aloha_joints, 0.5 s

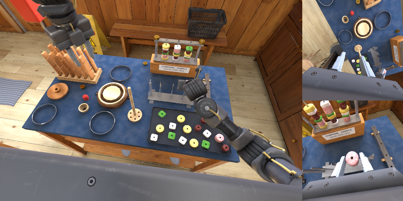R joints 29 16 -52 101 18 -78 -143, 612 -124 162, 71 -2 -71, -3 -100 0, 42. L joints 134 36 -127 118 -66 26 -142, 466 280 421, 0 0 -100, 78 -62 0, 44. Torso joints 875. Base. Head 7 58. Camera 118 8 756, 53 6 -85, 12 -99 0
[2.335, 0.624, -2.218, 2.058, -1.155, 0.460, -2.484, 0.40, 0.500, 0.286, -0.905, 1.755, 0.318, -1.365, -2.491, 0.38, 0.875, 0.000, 0.000, 0.000, 0.122, 1.012]

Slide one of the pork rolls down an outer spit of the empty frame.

[2.335, 0.624, -2.218, 2.057, -1.155, 0.461, -2.484, 0.40, 0.520, 0.278, -0.870, 1.809, 0.290, -1.440, -2.499, 0.42, 0.875, 0.000, 0.000, 0.000, 0.121, 1.012]
